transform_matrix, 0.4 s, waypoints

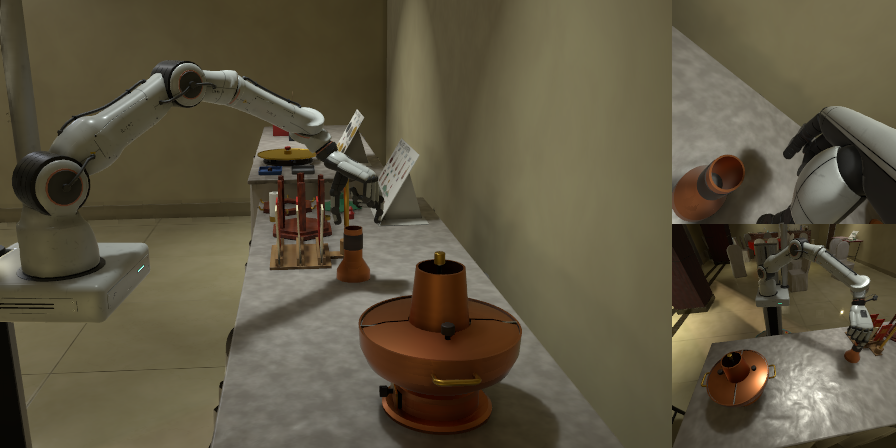R 661 529 199, 2 -9 -100, 100 4 1, 59, tips 21 11 177, 21 121 178, 9 62 106, -14 57 94, -30 55 85. Base. Camera 694 -1281 688, -5 96 -27, 100 5 -1
matrix: -0.038 0.999 0.018 0.661 0.995 0.039 -0.095 0.529 -0.095 0.015 -0.995 0.199; gripper: 0.059; thumb: 0.021 0.011 0.177; index: 0.021 0.121 0.178; middle: 0.009 0.062 0.106; ring: -0.014 0.057 0.094; little: -0.030 0.055 0.085
base: 0.000 0.000 0.000

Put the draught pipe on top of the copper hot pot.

matrix: -0.009 1.000 0.002 0.646 1.000 0.009 0.001 0.595 0.001 0.002 -1.000 0.183; middle: 0.009 0.062 0.105; ring: -0.014 0.057 0.093; little: -0.030 0.055 0.084
